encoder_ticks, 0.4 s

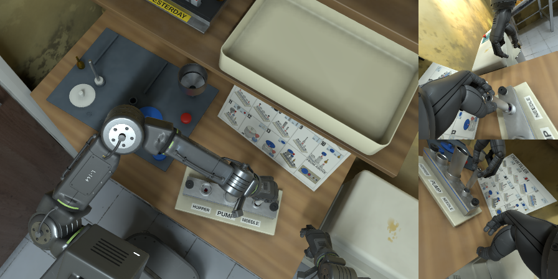R joints 120 87 -117 115 102 -56 -15, 453 -339 127, 0 0 -100, 77 64 0, 33, tips 13 17 104, 20 62 105, 5 62 105, -8 34 55, -18 32 50. L joints 124 0 -117 93 100 -35 41, 473 -162 167, 0 0 -100, -61 79 0, 11, tips 12 -27 104, 20 -51 105, 5 -51 104, -9 -36 47, -18 -35 43. Torso joints 724. Base. Camera 182 -125 1251, 29 17 -94, 60 -79 5
3410,3041,721,3354,3205,1410,1875,33,13,17,104,20,62,105,5,62,105,-8,34,55,-18,32,50,3456,2053,722,3101,3186,1650,2517,11,12,-27,104,20,-51,105,5,-51,104,-9,-36,47,-18,-35,43,724,0,0,2048

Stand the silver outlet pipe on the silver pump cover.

3410,3042,722,3354,3205,1409,1874,33,14,16,104,20,62,105,6,62,105,-8,34,55,-17,32,50,3453,2047,715,3103,3173,1660,2531,0,13,-40,99,19,-44,103,5,-46,102,-9,-35,47,-18,-34,44,724,0,0,2048
